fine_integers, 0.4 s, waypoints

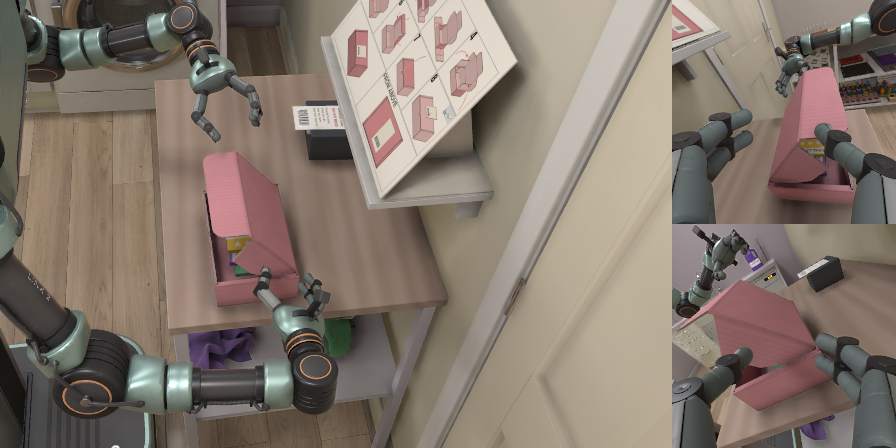R 515 -158 925, -1 97 -22, 89 -9 -44, 60, tips 0 -39 146, 12 38 147, -12 38 147. L 458 127 1029, 25 -93 -29, -93 -14 -35, 59, tips 0 39 146, 12 -38 147, -12 -38 147. Base. Camera 345 -886 1967, 21 61 -76, 97 -20 10
51534,-15789,92461,-15854,-9851,-7760,5992,0,-3902,14558,1151,3798,14656,-1152,3802,14680,45801,12720,102890,14452,-16066,14381,5939,0,3850,14587,1152,-3803,14663,-1152,-3795,14675,0,0,0

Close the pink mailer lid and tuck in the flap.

55370,-9635,91487,-16453,-8001,-3683,6071,0,-3953,14549,1151,3835,14659,-1152,3838,14683,46267,7731,103878,13854,-17154,13780,5994,0,3877,14589,1151,-3841,14649,-1152,-3830,14678,8,4,-1
